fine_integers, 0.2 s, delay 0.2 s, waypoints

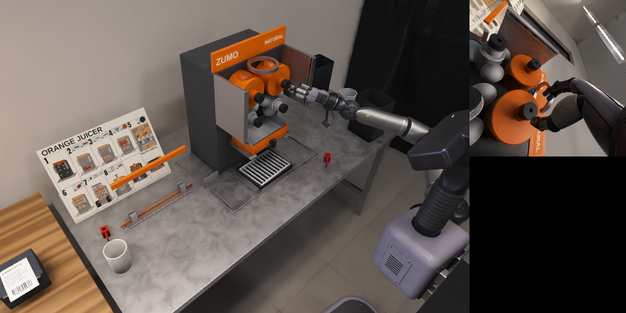R 648 -63 1127, 99 15 0, -13 85 51, 43, tips 12 11 104, 20 67 105, 6 67 105, -9 33 56. Base. Camera -126 694 1775, 62 -40 -68, -54 -84 0
64787,-6256,112662,3095,15659,5358,4345,1201,1105,10417,2015,6710,10530,571,6711,10539,-877,3346,5571,0,0,0

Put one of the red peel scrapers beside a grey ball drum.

64092,-6487,112493,3071,15716,5364,4435,1213,1043,10418,2013,6760,10531,567,6718,10535,-878,3345,5538,35,-55,-2
